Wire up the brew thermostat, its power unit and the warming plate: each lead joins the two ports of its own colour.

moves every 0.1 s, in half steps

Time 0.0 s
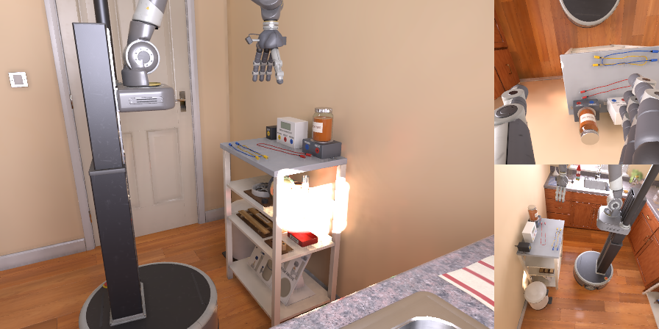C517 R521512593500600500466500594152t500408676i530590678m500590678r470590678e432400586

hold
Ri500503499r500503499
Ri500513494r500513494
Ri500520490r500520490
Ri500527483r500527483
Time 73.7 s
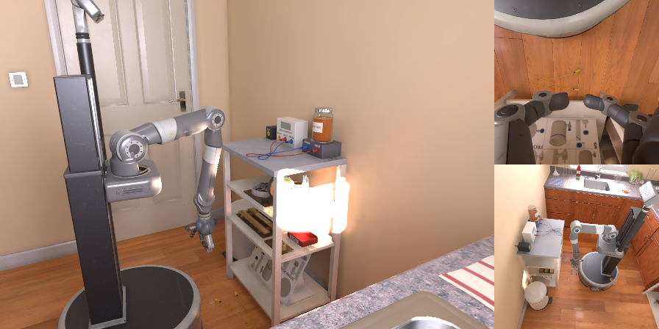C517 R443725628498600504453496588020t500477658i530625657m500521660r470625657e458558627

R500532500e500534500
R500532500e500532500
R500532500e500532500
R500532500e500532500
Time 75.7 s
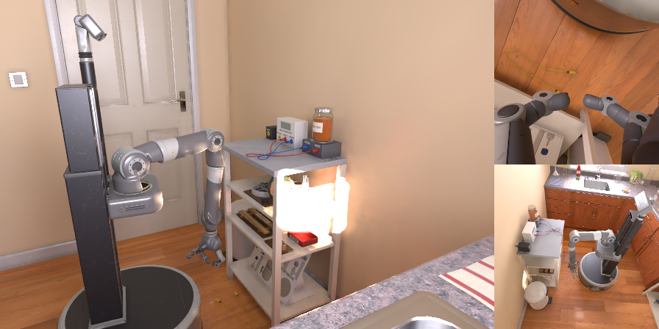C517 R449751634496600502415495553018t500478658i530625657m500520660r470625657e456583631

R522548522500438498500
R523552520500440498500
R523558520500440500500
R521570518500440500500
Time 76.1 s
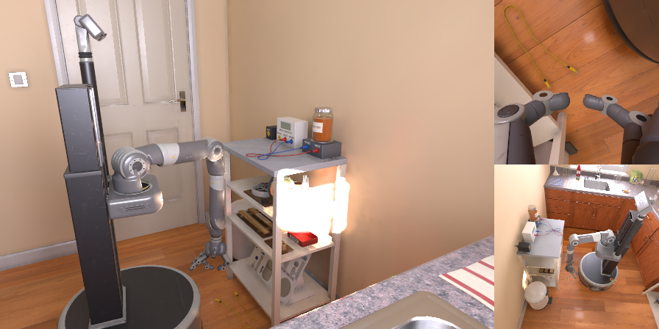C517 R454763638495600500400495508018t500478658i530625657m500520660r470625657e455595633

R518582515500442498500
R512588512500448498500
R511588508502456500500
R509588506502462500500
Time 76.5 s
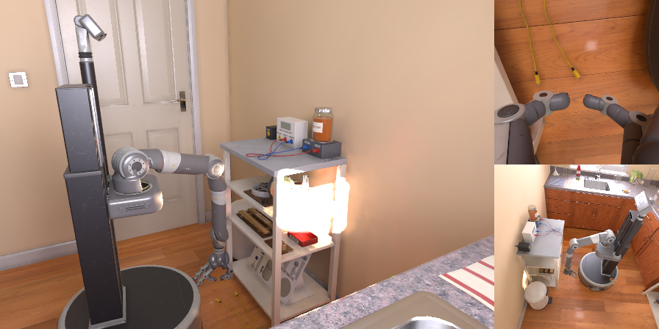C517 R457784641495600498407495464018t500478658i530625657m500520660r470625657e455615629

R508584503502466498500
R504570503500474498500
R504552503500482498500e482556487
R504526501502490498500e489528496
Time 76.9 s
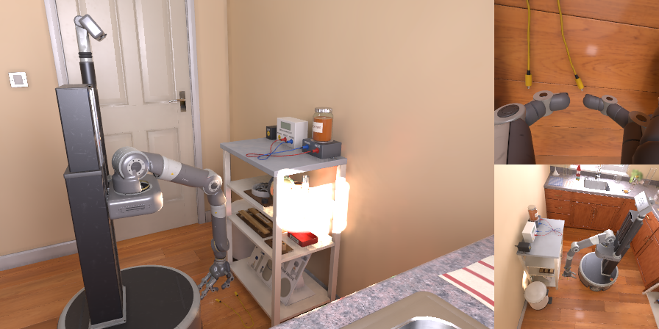C517 R458798641496600497415495447018t500478658i530625657m500520660r470624657e452632623

R500508500
R500500500500500500500
hold
hold
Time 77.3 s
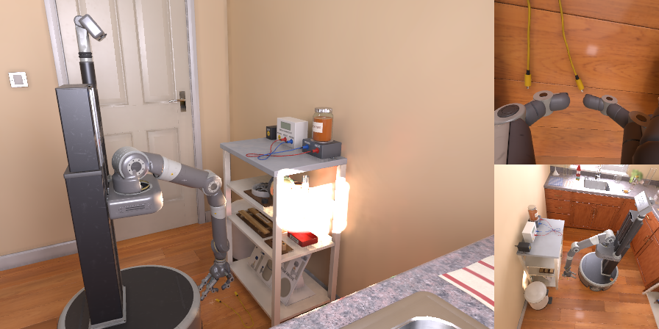C517 R458798641496600498415495447018t500478658i530625657m500520660r470624657e452633623

R498516498
R499520496
hold
hold
hold
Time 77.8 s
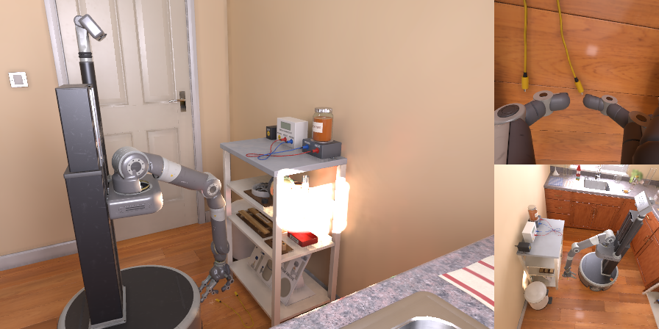C517 R458801641496600498415495447018t500478658i530625657m500520660r470624657e451635621

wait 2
R500498500e503496505
Re504496509
R500498500e506496511
Re508494514
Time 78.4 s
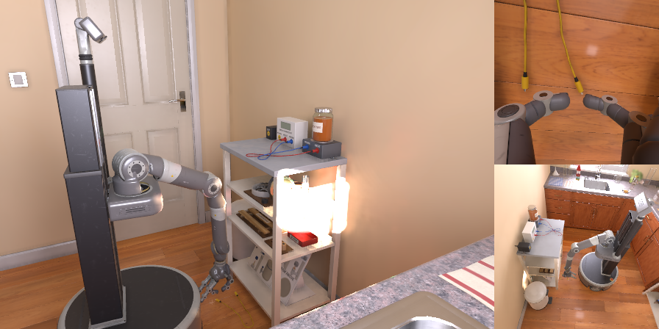C517 R458800641496600498415496447018t500478658i530625657m500520660r470624657e452635623

Re509496516
Re509496516
Re510496514
Re508496514
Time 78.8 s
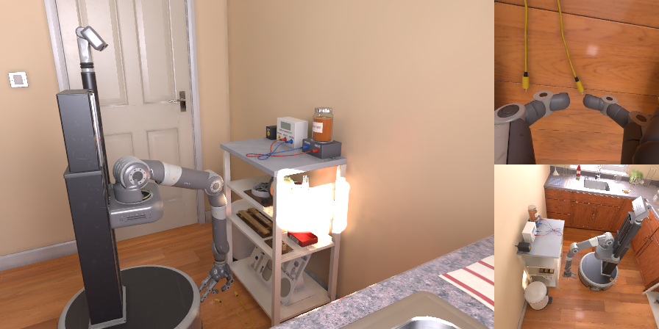C517 R458800641496600498415496447018t500478658i530625657m500520660r470624657e453634626

Re506498511
Re506498509
Re504500509
R500502500e503502507
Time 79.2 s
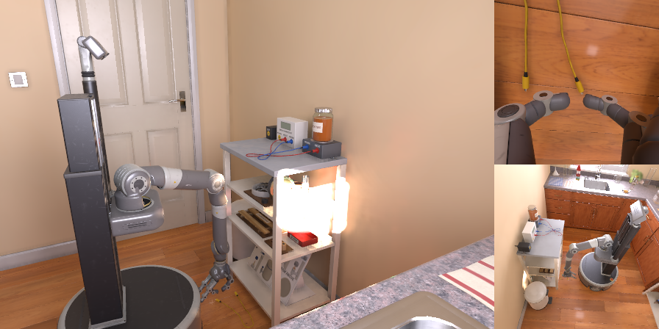C517 R458800641496600498415496447018t500478658i530625657m500520660r470624657e454633629

R500502500e503502505
Re504500501
hold
hold
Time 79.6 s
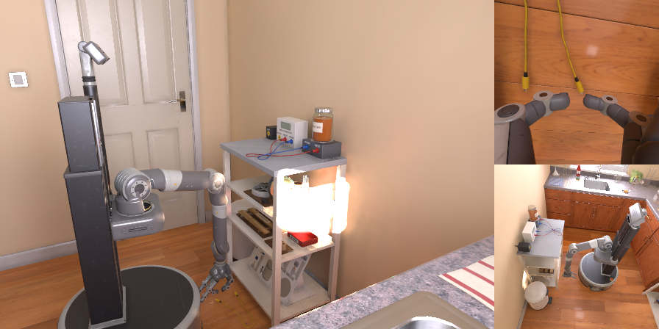C517 R458800641496600498415496447018t500478658i530625657m500520660r470624657e455633630

hold
hold
R500504500
R501518496
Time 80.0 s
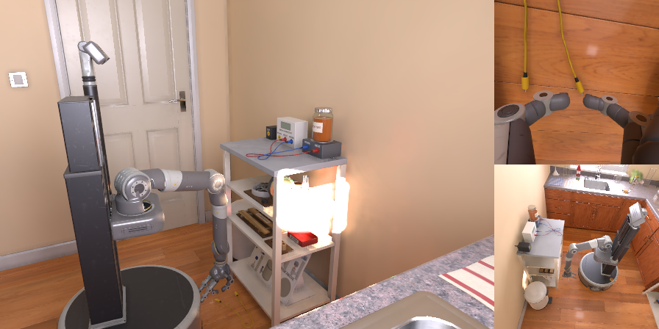C517 R458801641496600498415495447018t500478658i530625657m500520660r470624657e455634630

R501534492
R500548490
R502554490
R501548494
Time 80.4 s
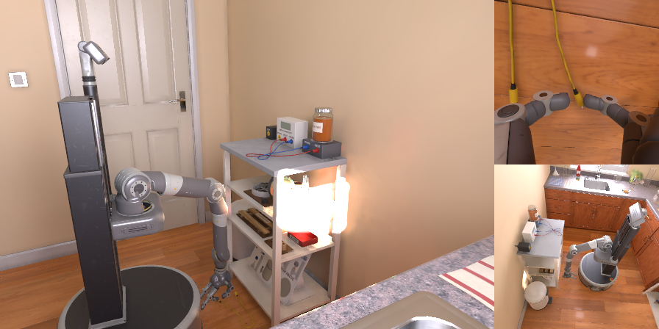C517 R459812639496600497415495447018t500478658i530625657m500520660r470624657e455644626

R500534498
R500518498
hold
hold
hold
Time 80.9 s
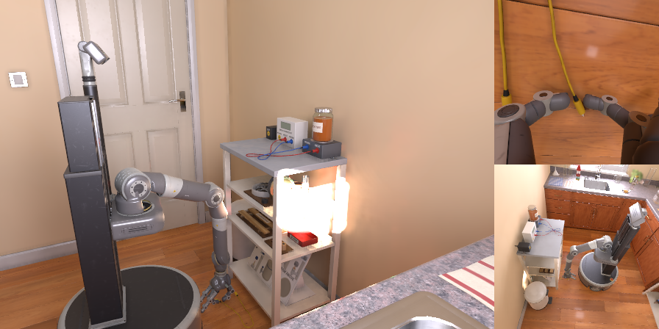C517 R459815639496600498415495447018t500478658i530625657m500520660r470624657e454649624

R500502500
R500506500
R500508500
R500508500
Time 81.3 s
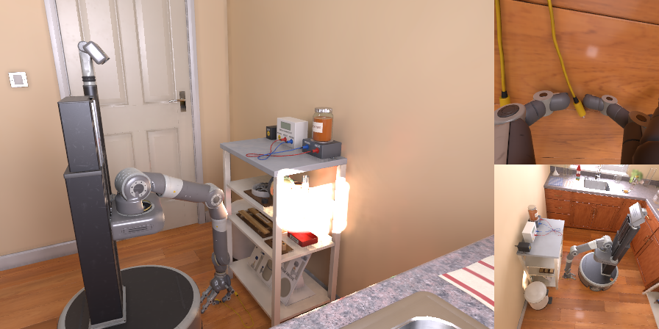C517 R459816639496600497415495447018t500478658i530625657m500520660r470624657e454650624

R500508500
R500508502
R500510500
R500500500t500499502
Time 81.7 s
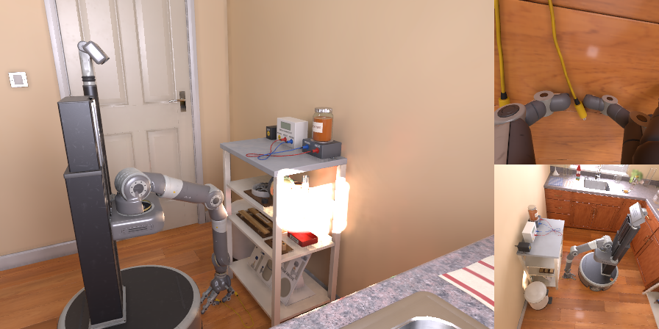C517 R459817639496600498415496447018t500479656i530625657m500520660r470624657e453651623

hold
Rt500499502
hold
Rt500498502
hold
R498502500
Rt500498502
R496504499500498500500
Rt500501502m500498500
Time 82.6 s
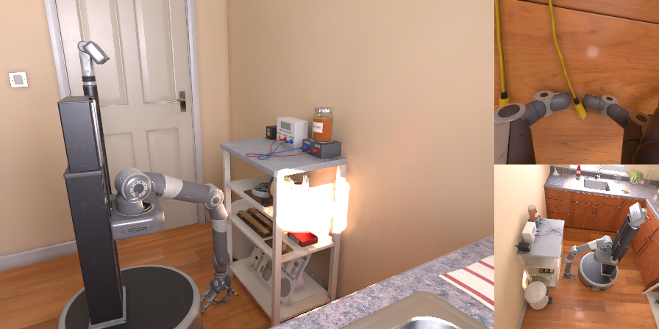C517 R459817639497600498415496447017t500479657i530625657m500520660r470624657e453651624

Rt500504501m500495500
Rm500495500
Rt500504500m500495500
Rt500504500m500495500
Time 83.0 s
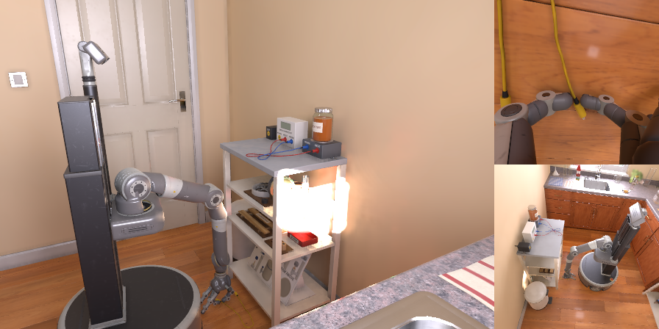C517 R459817639497600498416496446010t500482658i530625657m500515660r470624657e453651624

Rm500495500
Rt500503500m500500499
Rt500504500m500502500
Rm500502500
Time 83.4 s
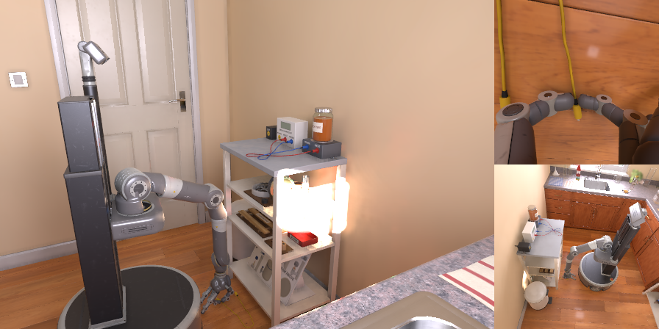C517 R459817639497600498416496446005t500484657i530625657m500513660r470624657e453651624

Rt500504500
Rt500504500
hold
Rt500499500i500500501m500498499
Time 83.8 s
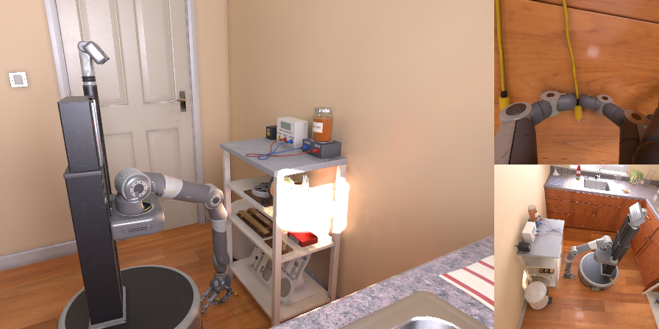C517 R459817639497600498416496446002t500488657i530625657m500514660r470624657e453651624

Rt500502498i500496504m500492496r500495504
Rt500505497i500493506m500488494r500493506
Rt500507496i500493506m500488493r500492506
Rt500505497i500492506m500491495r500492506
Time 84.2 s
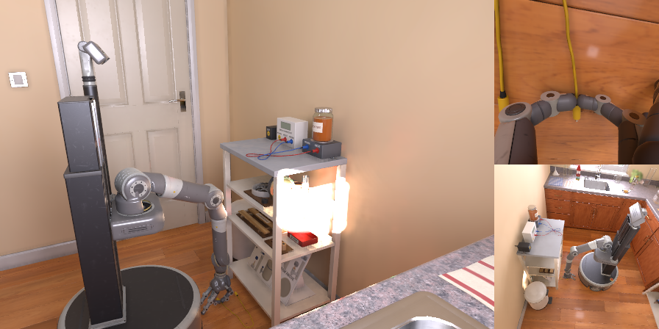C517 R459817639497600498416496446000t500488656i530620661m500510659r470619661e453651624

R498494500t500503499i500492506m500495498r500492506
R498484500t500502500i500492505m500497499r500493505
R500468500
R500452500i500496502r500497502
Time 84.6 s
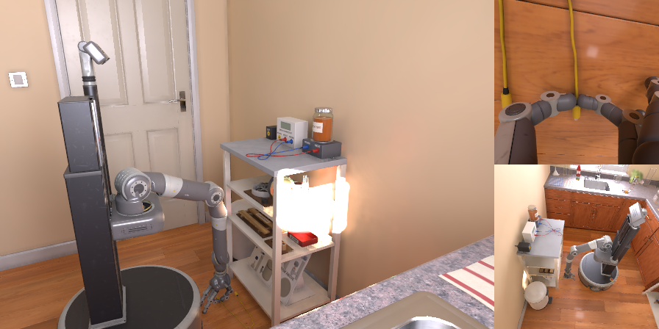C517 R458814639497600498416496446000t500487657i530609668m500511659r470610668e454647625

R502434500i500497502r500497502
R500426500r500497502
R500432500t500503499m500496498
R498444500i500498501m500495498r500498501
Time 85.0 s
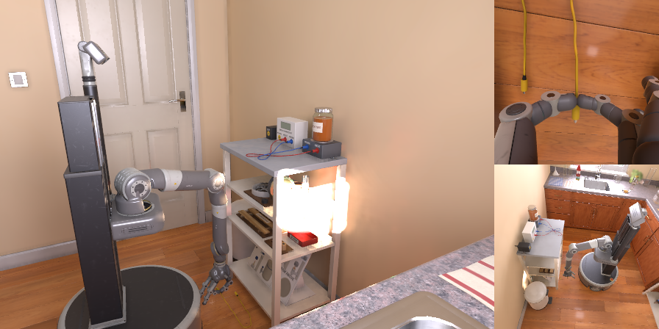C517 R458799639497600498416496446000t500488657i530607670m500510659r470607670e455631630

R498466500t500504498i500498501m500494497r500498501
Rm500493497
Rt500505498i500499501m500492496r500499501
Ri500496502m500493496r500496502
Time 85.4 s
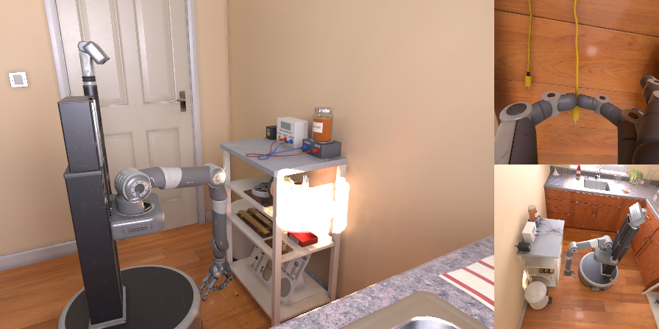C517 R458794639497600498416496446000t500488657i530605671m500510660r470605671e455627631

Rt500503498i500493504m500495497r500494503
R502498500i500493504r500494503
R502492500i500494503r500494503e500492500
R500484500r500495502e498484502
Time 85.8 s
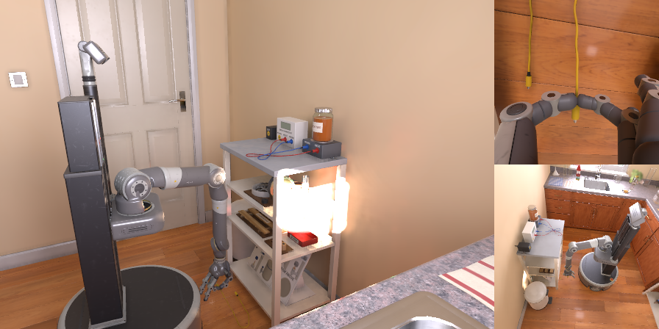C517 R458794639496600498416496446000t500488658i530598675m500510660r470599675e456626631

R500478500e498478502
R500474500e500474500
R500468500e500468500
R500460500e500460500
